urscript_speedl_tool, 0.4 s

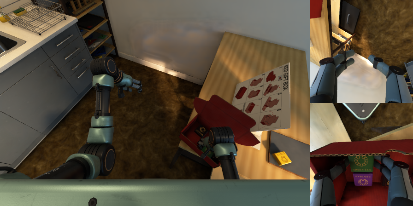R 276 754 188, 11 99 1, -70 7 71, 53, tips 0 -35 145, 12 35 147, -12 35 146. L -106 576 453, 34 90 28, -94 33 11, 33, tips 0 26 145, 12 -24 147, -12 -25 147. Base. Head 0 57. Camera 1606, 0 84 54, 100 0 0

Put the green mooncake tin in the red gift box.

speedl(in_tool([0.000, 0.000, 0.011, 0.00, 0.00, 0.00]), a=5) # right
rq_move(177) # right
set_thumb([0.000, 0.000, 0.000]) # right
set_index([0.000, 0.000, 0.000]) # right
set_middle([0.000, 0.000, 0.000]) # right
speedl(in_tool([0.000, 0.000, 0.000, 0.00, 0.00, 0.00]), a=5) # left
rq_move(187) # left
set_thumb([0.000, 0.000, 0.000]) # left
set_index([0.000, 0.000, 0.000]) # left
set_middle([0.000, 0.000, 0.000]) # left
set_base([0.000, 0.000, 0.000])
set_head([0.00, 0.00])
